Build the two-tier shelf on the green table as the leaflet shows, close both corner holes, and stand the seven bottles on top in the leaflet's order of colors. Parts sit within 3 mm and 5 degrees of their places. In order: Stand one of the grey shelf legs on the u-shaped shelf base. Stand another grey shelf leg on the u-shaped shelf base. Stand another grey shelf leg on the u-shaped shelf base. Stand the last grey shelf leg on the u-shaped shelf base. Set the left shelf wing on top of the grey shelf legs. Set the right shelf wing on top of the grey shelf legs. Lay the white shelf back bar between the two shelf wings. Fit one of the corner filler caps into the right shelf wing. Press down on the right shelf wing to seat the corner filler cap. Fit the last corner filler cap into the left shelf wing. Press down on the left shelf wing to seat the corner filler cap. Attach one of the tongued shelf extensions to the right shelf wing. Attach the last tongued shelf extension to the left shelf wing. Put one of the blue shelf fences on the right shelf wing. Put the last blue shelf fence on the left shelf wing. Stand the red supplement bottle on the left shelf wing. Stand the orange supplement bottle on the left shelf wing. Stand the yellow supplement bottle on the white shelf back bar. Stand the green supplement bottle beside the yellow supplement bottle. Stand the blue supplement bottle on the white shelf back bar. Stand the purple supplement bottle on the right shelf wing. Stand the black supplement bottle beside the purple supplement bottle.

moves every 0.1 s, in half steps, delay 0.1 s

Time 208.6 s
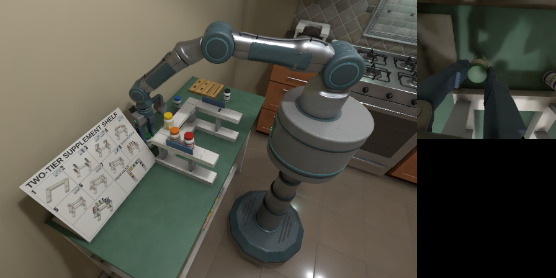C546 R438696438501600500562499578034e513574430

R503496500498500501490
hold
hold
hold
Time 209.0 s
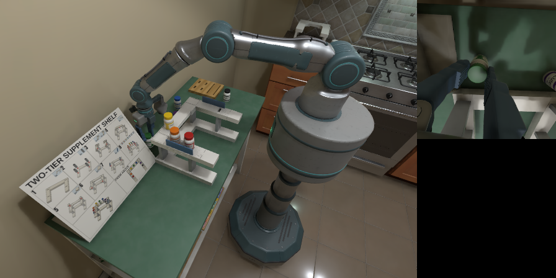C546 R438696438501600500562500578034e513573430

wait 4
R506496501
hold
hold
hold
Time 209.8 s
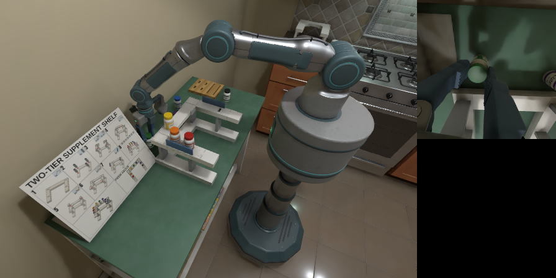C546 R438696438501600500562500578034e513573430

R503468500
R503436500
R503400500500502500500
R508390501500504497500
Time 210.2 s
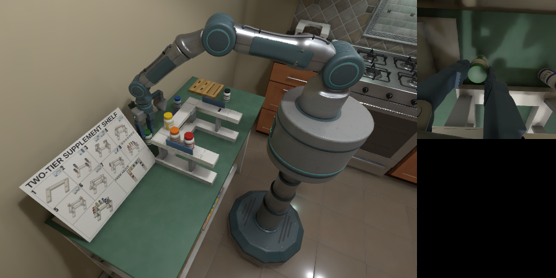C546 R438685438500600500563500578034e515564430

R514392501499514498500
R525408502499526498500
R534426505500536500500
R535440504501540499500
